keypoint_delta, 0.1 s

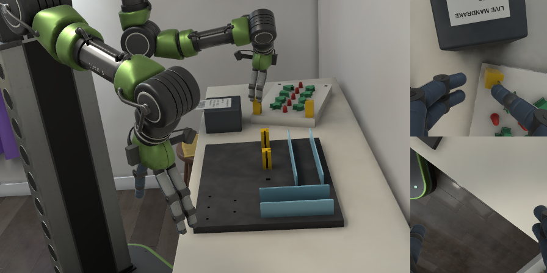R -128 481 756, 0 100 0, 63 0 -78, 126, tips 0 -75 146, 12 74 147, -12 74 147. L 103 555 1447, -18 98 2, 31 3 95, 30, tips 0 24 145, 12 -23 147, -12 -23 147. Base. Camera 656, -4 42 90, 99 11 0

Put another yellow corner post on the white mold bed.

R500500500 L483489443530504498534505487t500501500i500500500m500500500 B500500500
